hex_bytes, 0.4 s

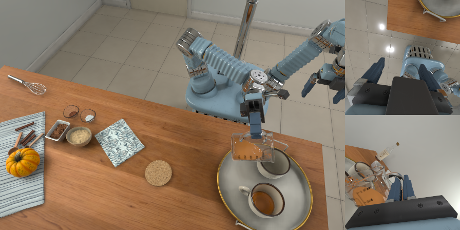R 234 551 320, -22 -8 -97, -36 -92 15, 10. L 514 594 494, 0 100 0, -95 0 31, 94. Camera 774, -2 82 58, 100 2 0

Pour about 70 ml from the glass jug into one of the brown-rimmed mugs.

881820803804807715FFF800800800800800800000
